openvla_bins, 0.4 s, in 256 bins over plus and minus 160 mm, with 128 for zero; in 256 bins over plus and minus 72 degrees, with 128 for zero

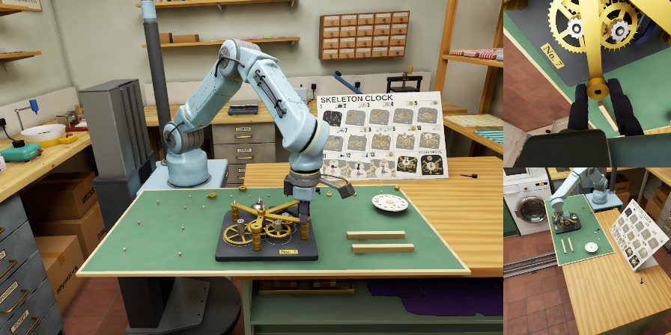R 118 112 746, 5 92 39, 29 -38 88, 24. Base. Camera 482, -5 -92 -38

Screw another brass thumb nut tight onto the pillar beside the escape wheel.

122 126 134 132 210 162 56 128 128 128
